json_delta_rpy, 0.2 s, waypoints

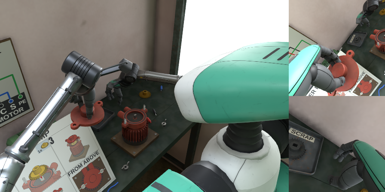R 705 -156 846, 0 0 -100, 100 4 0, 42, tips 15 19 124, 24 76 126, 6 76 125, -10 40 65, -21 39 60. L 436 137 1128, 1 0 -100, -95 30 -1, 31, tips 15 -24 124, 23 -71 126, 6 -70 125, -10 -43 56, -22 -42 51. Base. Camera -48 386 1584, 57 -55 -61, -69 -72 2

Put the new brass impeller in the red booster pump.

{"right": {"position": {"x": -1.3, "y": -57.1, "z": 0.5}, "rotation": {"roll": 0.3, "pitch": 0.4, "yaw": -6.0}, "thumb": {"thumb_x": 0.2, "thumb_y": 0.1, "thumb_z": -0.1}, "index": {"index_x": 0.0, "index_y": -0.2, "index_z": 0.0}, "middle": {"middle_x": 0.0, "middle_y": 0.1, "middle_z": 0.0}, "ring": {"ring_x": 0.0, "ring_y": 0.6, "ring_z": 0.4}, "little": {"little_x": 0.5, "little_y": 0.2, "little_z": -0.7}}, "left": {"position": {"x": -0.6, "y": 0.1, "z": 1.9}, "rotation": {"roll": 0.0, "pitch": -0.1, "yaw": 0.0}, "grip": 0.17, "thumb": {"thumb_x": 2.0, "thumb_y": -33.0, "thumb_z": -12.0}, "index": {"index_x": -1.7, "index_y": 19.1, "index_z": -6.0}, "middle": {"middle_x": 0.0, "middle_y": 15.0, "middle_z": -5.0}, "ring": {"ring_x": -0.1, "ring_y": -0.3, "ring_z": -0.3}, "little": {"little_x": 0.7, "little_y": 0.8, "little_z": -0.1}}, "base": {"forward": 0.0, "left": 0.1, "turn_left": 0.0}}
